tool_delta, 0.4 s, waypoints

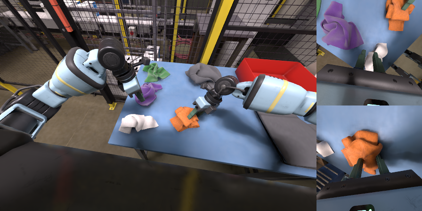R 180 474 270, -40 91 -15, 85 42 31, 39. L -76 360 304, 27 96 5, 33 -4 -94, 22. Base. Head 8 54. Camera 502, 0 81 58, 100 0 0

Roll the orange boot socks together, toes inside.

R500498504501500500489 L500500500 E499500
